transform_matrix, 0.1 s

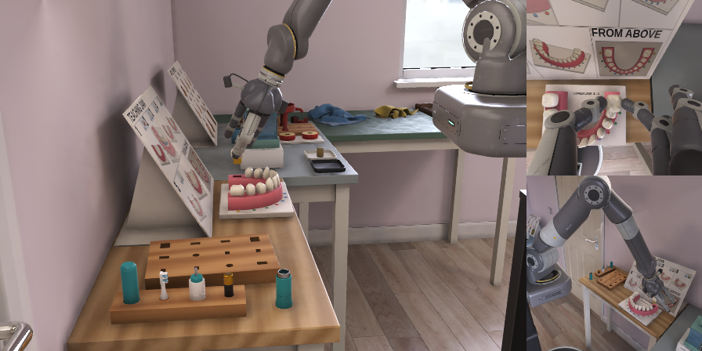R 577 -280 122, 44 0 -90, 9 -99 4, 23, tips 0 -24 176, 30 99 175, 0 22 178, -30 99 175. Base. Camera 410 1018 435, 8 -96 -28, -100 -8 -2
matrix: 0.894 0.092 0.438 0.577 0.101 -0.995 0.003 -0.280 0.436 0.042 -0.899 0.122; gripper: 0.023; thumb: 0.000 -0.024 0.176; index: 0.030 0.099 0.175; middle: 0.000 0.022 0.178; ring: -0.030 0.099 0.175
base: 0.000 0.000 0.000

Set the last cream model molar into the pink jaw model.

matrix: 0.893 0.101 0.438 0.578 0.110 -0.994 0.005 -0.281 0.436 0.044 -0.899 0.122; gripper: 0.008; thumb: 0.000 -0.019 0.174; middle: 0.000 0.014 0.175
